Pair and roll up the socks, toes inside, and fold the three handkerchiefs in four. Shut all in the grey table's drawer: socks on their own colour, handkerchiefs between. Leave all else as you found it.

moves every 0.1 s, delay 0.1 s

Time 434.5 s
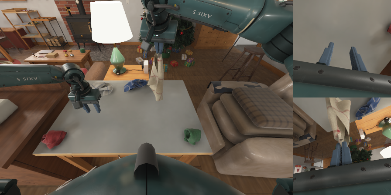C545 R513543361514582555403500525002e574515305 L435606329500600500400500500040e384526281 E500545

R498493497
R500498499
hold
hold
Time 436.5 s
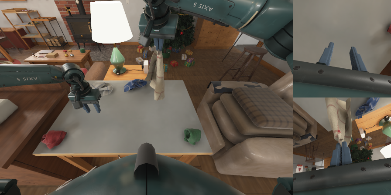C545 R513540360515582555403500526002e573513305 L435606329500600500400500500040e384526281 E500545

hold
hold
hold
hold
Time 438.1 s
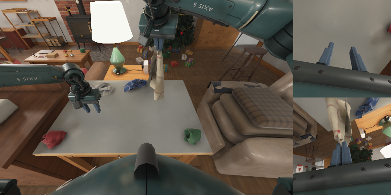C545 R513540360515582555403500526002e573513305 L435606329500600500400500500040e384526281 E500545

hold
hold
hold
hold
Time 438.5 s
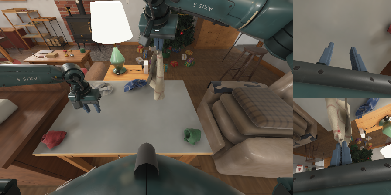C545 R513540360515582555403500526002e573513305 L435606329500600500400500500040e384526281 E500545

hold
hold
hold
hold
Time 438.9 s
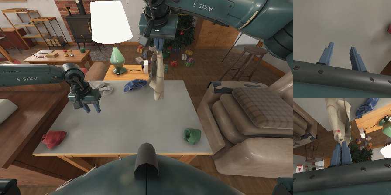C545 R513540360515582555403500526002e573513305 L435606329500600500400500500040e384526281 E500545

hold
hold
hold
hold
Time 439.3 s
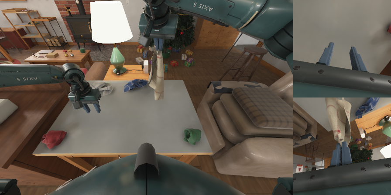C545 R513540360515582555403500526002e573513305 L435606329500600500400500500040e384526281 E500545

hold
hold
hold
hold
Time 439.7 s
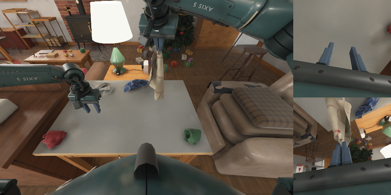C545 R513540360515582555403500526002e573513305 L435606329500600500400500500040e384526281 E500545

hold
hold
hold
hold
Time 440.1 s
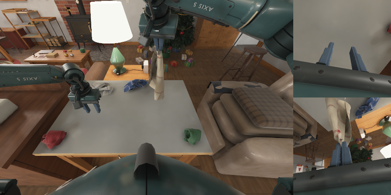C545 R513540360515582555403500526002e573513305 L435606329500600500400500500040e384526281 E500545

hold
hold
hold
hold
L502499501499498498510e500498500
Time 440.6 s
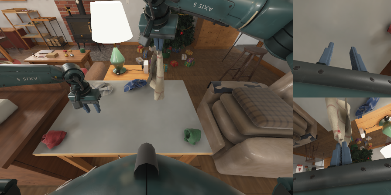C545 R513540360515582555403500526002e573513305 L435606329500600500400500500040e384526281 E500545

L504498502498495496500e501499501
L505498502497493495500
L505498502497493494500
L505497503497493493500
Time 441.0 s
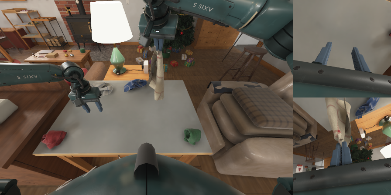C545 R513540360515582555403500526002e573513305 L437605330506600497401506492050e384526281 E500545

L506497503497492493500
L506496504496491492500
L507496503496491492500
L507496503496490492500
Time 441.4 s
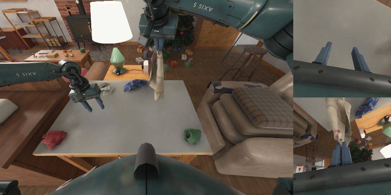C545 R513540360515582555403500526002e573513305 L440604332519598493404517477050e383528281 E500545

L507496504496490492500
L507496504495489491500
L508496504495489490500
L508496505495489490500
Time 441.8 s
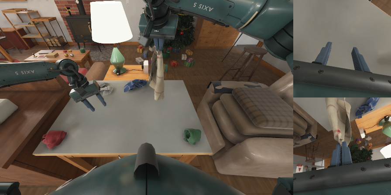C545 R513540360515582555403500526002e573513305 L443602333532594491411526462050e382530280 E500545

L508496505495488490500
L509495504495488490500e499502499
L509495504495488490500
L509495504495488490500
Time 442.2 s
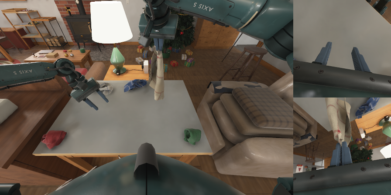C545 R513540360515582555403500526002e574513305 L447600335547588490424535445050e382531279 E500545

L509495505495487489500
L509496505495487489500
L509495505495487489500
L509495505494487489500
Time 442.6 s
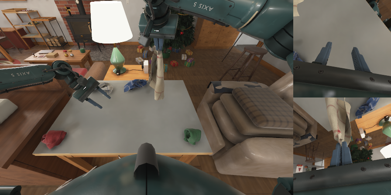C545 R513540360515582555403500526002e573513305 L451598337562578495442541429050e380534278 E500545

L509495505494487489500
L509495505495487489500
L509495504495487489500
L509494504495487489500
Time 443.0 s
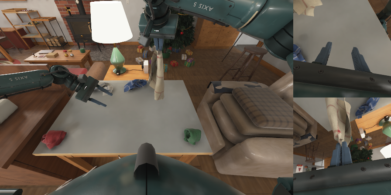C545 R513540360515582555403500526002e573513305 L455596339575567502465542416050e379537276 E500545

L509495505494487489500
L509495505494487489500
L510495504495488489500
L509496504495488490500
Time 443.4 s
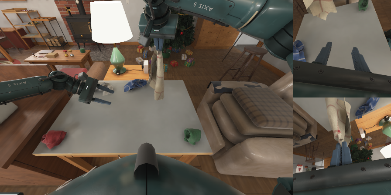C545 R513540360515582555403500526002e573513305 L459593341583554512489538408050e377540273 E500545

L508495505495488490500
L508495505495488490500
L508496504495488490500e498503496
L508496504495489490500
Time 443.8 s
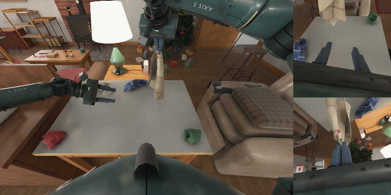C545 R513540360515582555403500526002e573513305 L463591344588541525514529405050e376543270 E500545

L508496504496489491500
L508496503496489491500
L507496503496490492500
L506496504496491492500
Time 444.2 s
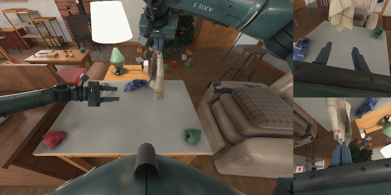C545 R513540360515582555403500526002e574513305 L466589345587531537532520407050e375547269 E500545

L507496504496491492500
L506497503496491493500
L506497502497492493500
L505497502497493494500
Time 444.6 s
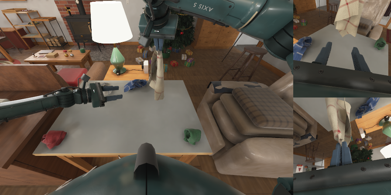C545 R513540360515582555403500526002e573513305 L468588346585525546544511411050e375550268 E500545

L506498503497493494500
L505497503498494494500
L504498501498495495500
L503498501498495496500
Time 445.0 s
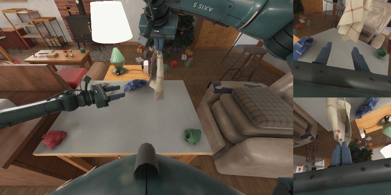C545 R513540360515582555403500526002e573513305 L471587348582520553553504416050e375555266 E500545

L503499502498496497500
hold
hold
L500500500500499500500
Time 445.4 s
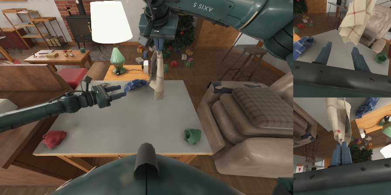C545 R513540360515582555403500526002e573513305 L472586348581518556557500418050e376558265 E500545

hold
hold
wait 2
L504497499501498499500
L509495497502496498500
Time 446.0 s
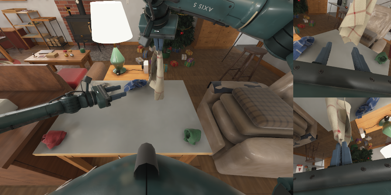C545 R513540360515582555403500526002e574513305 L472586348580518557558500419050e376558265 E500545

L513495495502495498500
L514493495502493498500
L515492495503492497500
L516492495503491497500
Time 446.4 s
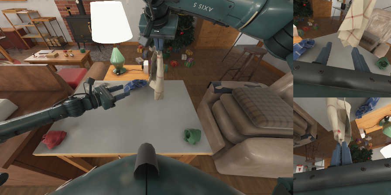C545 R513540360515582555403500526002e574513305 L476584346576514564564500423050e378566263 E500545

L517491495503491497500
R500500500501500500500 L517491494503491497500
L517492494503492497500
L517492495503492497500e523530498
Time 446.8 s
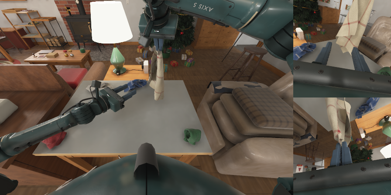C545 R513540360515582556403500526002e574513305 L483580344567508574574501433050e384579262 E500545

L517492496502493498500e524527500
L517494496502494498500e522522501
L515496497502496498500e519516503
L514497498501498499500e516512504
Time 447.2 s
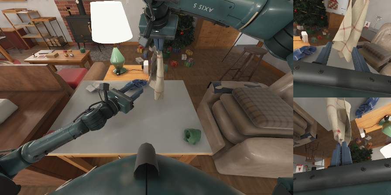C545 R513540360515582556403500526002e574513305 L491577342559503581581500441050e394590262 E500545

L514499502500499500500
L513500507
L512500512
L511500516
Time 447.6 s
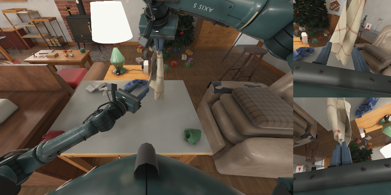C545 R513540360515582556403500526002e574513305 L497576344557501582582500443050e402594266 E500545

L511500518
L510501518
L508500516
L506500512
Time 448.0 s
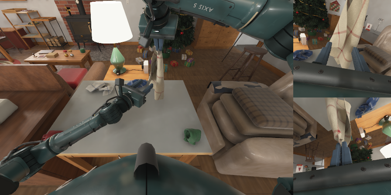C545 R513540360515582556403500526002e574513305 L501576351557501582582500443050e406594271 E500545

L503500506
L501500502
hold
hold
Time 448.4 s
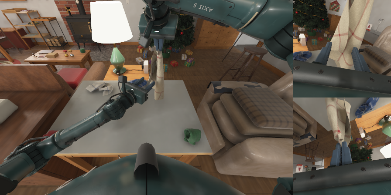C545 R513540360515582556403500526002e574513305 L503576354557501582582500443050e408594273 E500545

hold
hold
L499500500
hold
L499500500
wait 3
L502500502500500500493
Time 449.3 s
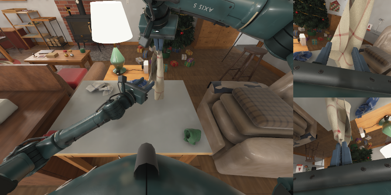C545 R513540360515582556403500526002e574513305 L503576354557501582582500443050e408593273 E500545

L503500503
L502500503
L500500501500500500493
L500500500
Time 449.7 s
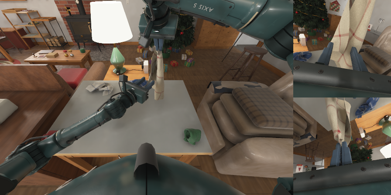C545 R513540360515582556403500526002e574513305 L503576355557501582582500443036e408593274 E500545

L500500500500500500493
hold
L500500500500500500493
hold
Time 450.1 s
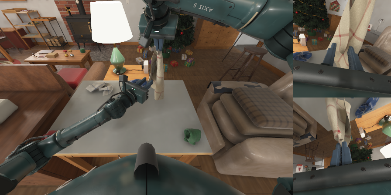C545 R513540360515582556403500526002e574513305 L503576355557501582582500443025e408593274 E500545

L500500499500500500493
hold
L500500500500500500494
hold
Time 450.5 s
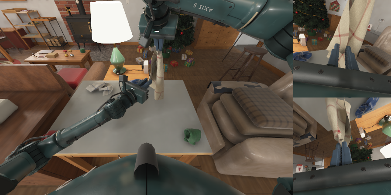C545 R513540360515582556403500526002e574513305 L503576355557501582582500443011e408593274 E500545

L500500500500500500497
hold
L500500500500500500497
hold
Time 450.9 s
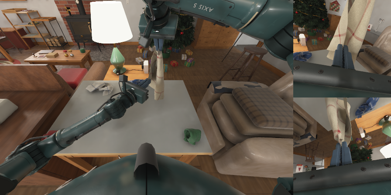C545 R513540360515582556403500526002e574513305 L503576355557501582582500443002e408593274 E500545

hold
L500500500500500500504
hold
Le494491507
Le488480514
Le486474518
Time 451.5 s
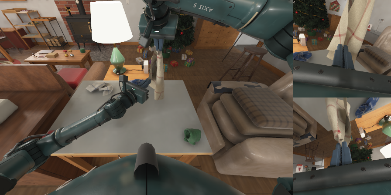C545 R513540360515582556403500526002e574513305 L503576355557501582582500443002e407592275 E500545

Le488473518
Le490472518
L500499500e491470518
Le493468518
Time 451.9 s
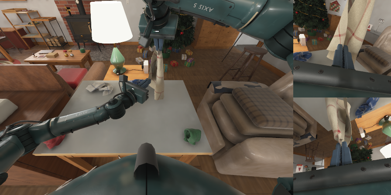C545 R513540360515582556403500526002e574513305 L503576355557501582582500443002e402581283 E500545

Le496468517
L500500501500500500500e498467517
L500500501e500466517
Le502466516
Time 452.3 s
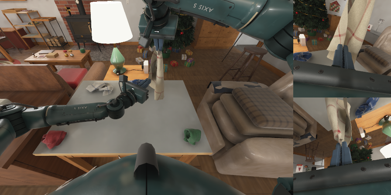C545 R513540360515582556403500526002e574513305 L503576355557501582582500443002e400567290 E500545

Le505466515
L501499500e508465515
L501499500500500500500e510465514
Le512463513
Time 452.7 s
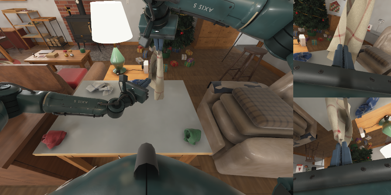C545 R513540360515582556403500526002e574513305 L503576355557501582582500443002e402552297 E500545

Re500499500 Le516462512
Re500499500 Le519463511
Le523462510
L500499500e526463508
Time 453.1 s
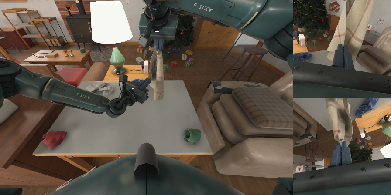C545 R513540360515582556403500526002e574513305 L503576355557501582582500443002e409536302 E500545

L499498500499500501500e522466504
R502500500 L495497500497502503500e510469498
R503500500 L491494499495504504500e499473493
R504501500 L488493498494504505500
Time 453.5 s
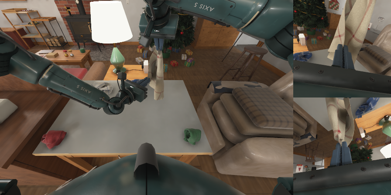C545 R514540360515582556403500526002e574513305 L501575355559507580580500440002e416518303 E500545

R504502500 L486493498493505506500
R505502500 L485492499492506507500
R505502500 L485490498491506508500
R505502500 L485490498491506508500
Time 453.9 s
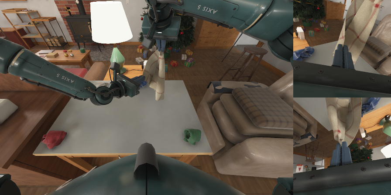C545 R516541360515582556403500526002e576513304 L496572354564520575576501435002e410511297 E500545

R505502500 L485490498491507508500
R504502500 L485489498491507508500
R503503500 L486488499491507509500
R503503500 L489488499492506508500
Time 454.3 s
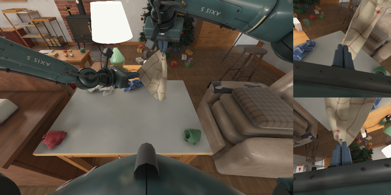C545 R517542360515582556403500526002e578514304 L489567353567539563568500427002e402499286 E500545

R502504500 L491488500492506508500
R500505499 L493486500493506509500
R499507499 L495484501493506510500
R498509498 L496483502493507510500
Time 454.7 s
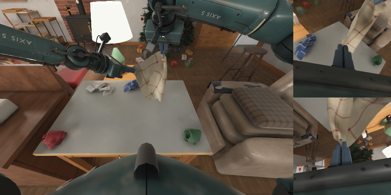C545 R518544360515582556403500526002e579515304 L485561353567552553562500422002e400495281 E500545

R497511497 L495481503493507510500
R496512496 L495479503493507510500
R496513496 L496479503493507511500e506497501
R496514496 L497479504493507511500e506500505
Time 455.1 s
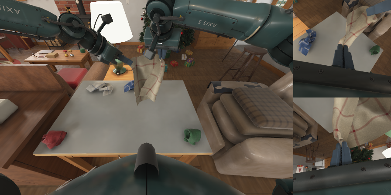C545 R517549359515582556403500526002e579517305 L483553355562567540553501415002e402491279 E500545

R496514496 L496481504494506510500e506502507
R496512496 L497482503495505508500e507502508
R497511497 L498485502496505507500e507503508
R497508497 L498488502496504506500e507503507
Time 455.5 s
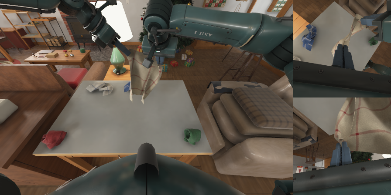C545 R515555357515582556403500526002e578520306 L482543356554579528545501411002e406492283 E500545

R498506498 L498492502497503504500e506502506
Le503501503
L500499500500500501500
hold
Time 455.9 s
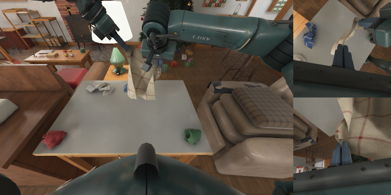C545 R514557357515582556403500526002e578520306 L481541357552582524543500410002e407492284 E500545

hold
hold
hold
hold
